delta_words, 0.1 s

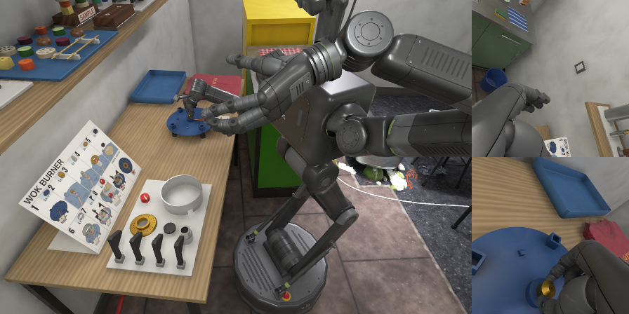R -245 820 1220, -1 100 0, -53 0 85, 8, tips 15 31 124, 15 63 125, 6 45 63, -10 42 57, -22 41 51. L -24 217 404, -92 16 37, 29 -37 88, 96, tips 15 12 123, 21 -106 124, 4 -106 125, -13 -107 122, -28 -104 102. Base. Camera 901, -1 68 74, 100 1 0

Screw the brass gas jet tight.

R right 1 cw 6 close 8t502523491i504476491m500500500r500500500l501499500 L left 1 away 1 B500500500
